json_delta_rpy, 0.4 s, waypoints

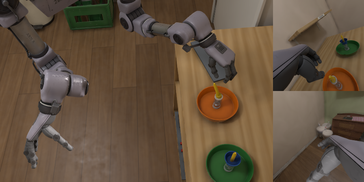R 411 -372 293, 62 -12 -78, -35 -93 -13, 96, tips 15 -12 123, 26 105 124, 5 106 125, -16 106 122, -40 102 103. L 534 271 207, 24 -2 -97, -96 -14 -24, 26, tips 15 -26 124, 22 -67 125, 5 -67 125, -11 -40 66, -27 -38 60. Base. Camera 892 -352 1132, -47 31 -82, 65 76 -8

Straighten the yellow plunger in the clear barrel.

{"left": {"position": {"x": -22.4, "y": -15.7, "z": -23.8}, "rotation": {"roll": 13.1, "pitch": -2.2, "yaw": -9.9}, "thumb": {"thumb_x": 0.3, "thumb_y": 0.1, "thumb_z": 0.5}, "index": {"index_x": -0.1, "index_y": -0.2, "index_z": 0.0}, "middle": {"middle_x": 0.0, "middle_y": -0.2, "middle_z": 0.1}, "ring": {"ring_x": 0.0, "ring_y": 0.0, "ring_z": 0.5}, "little": {"little_x": 0.0, "little_y": 0.0, "little_z": 0.2}}}
